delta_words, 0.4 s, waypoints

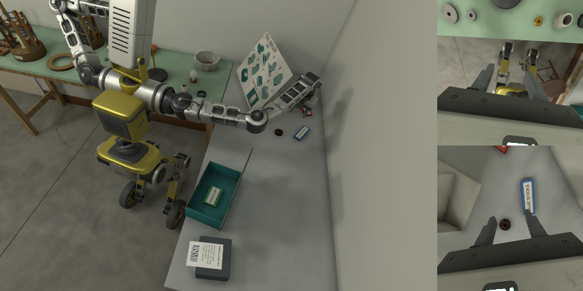R 443 775 830, 13 98 15, 79 -1 -61, 56. L -340 667 1019, 0 100 0, 92 0 -38, 63. Base. Camera 907, 6 79 61, 100 -7 0

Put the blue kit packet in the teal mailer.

R right 49 down 54 near 31 tipaway 3 cw 5 tipright 2 B500500500
